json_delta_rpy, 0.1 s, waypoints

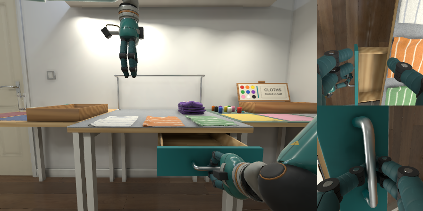R 529 -175 697, 90 1 -44, -44 2 -90, 0, tips 0 -4 144, 12 1 146, -12 3 145. L 572 88 1006, 18 0 -98, 98 1 18, 48, tips 0 33 145, 12 -32 147, -12 -32 147. Base. Head 0 5. Camera 182 0 928, 100 0 -9, 0 -100 0

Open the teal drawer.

{"right": {"position": {"x": -6.5, "y": 0.0, "z": -0.2}, "rotation": {"roll": 0.0, "pitch": 0.6, "yaw": -0.1}, "grip": 0.01, "thumb": {"thumb_x": 0.0, "thumb_y": 10.8, "thumb_z": -5.4}, "index": {"index_x": 0.0, "index_y": -7.9, "index_z": -4.1}, "middle": {"middle_x": 0.0, "middle_y": -5.7, "middle_z": -3.0}}, "left": {"position": {"x": -0.5, "y": 0.2, "z": 0.3}, "rotation": {"roll": -0.1, "pitch": 0.1, "yaw": -0.5}, "thumb": {"thumb_x": 0.0, "thumb_y": 0.2, "thumb_z": 0.0}, "index": {"index_x": 0.0, "index_y": -0.1, "index_z": 0.0}, "middle": {"middle_x": 0.0, "middle_y": -0.1, "middle_z": -0.1}}, "base": {"forward": 0.2, "left": 0.1, "turn_left": 0.0}, "head": {"pan": 0.1, "tilt": 0.0}}
